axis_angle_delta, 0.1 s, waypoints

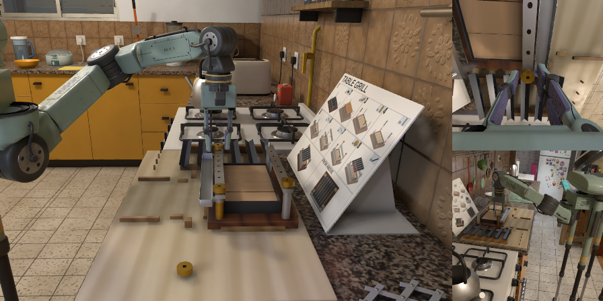R 693 1 105, 0 0 -100, -98 19 0, 33. Base. Camera 481 -860 401, 25 91 -34, 97 -26 1

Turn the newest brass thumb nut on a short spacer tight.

position: 0.0 0.0 0.0; rotation: 0.00 0.00 1.00 25.7; gripper: 1.5
base: 0.0 0.1 0.0
